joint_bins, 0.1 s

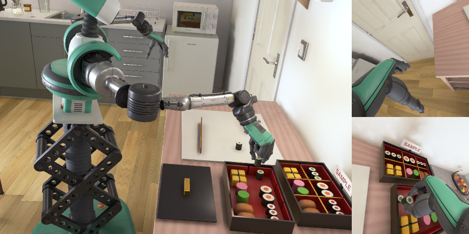R joints 91 75 -88 85 55 -71 70, 547 -542 93, -1 0 -100, 60 -80 -1, 8, tips 15 30 125, 15 64 126, 7 44 69, -9 41 60, -22 40 55. L joints 65 96 -42 132 75 -75 50, 423 338 211, 0 0 -100, -98 -18 0, 96, tips 15 12 123, 21 -106 124, 4 -106 125, -13 -107 122, -28 -104 102. Torso joints 252. Base. Camera -73 -1354 689, 32 85 -43, 95 -32 7

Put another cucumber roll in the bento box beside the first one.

127 127 129 121 129 131 124 0 128 128 128 128 128 128 128 128 128 128 128 128 128 128 128 128 128 128 128 128 128 128 255 128 128 128 128 128 128 128 128 128 128 128 128 128 128 128 128 128 128 128
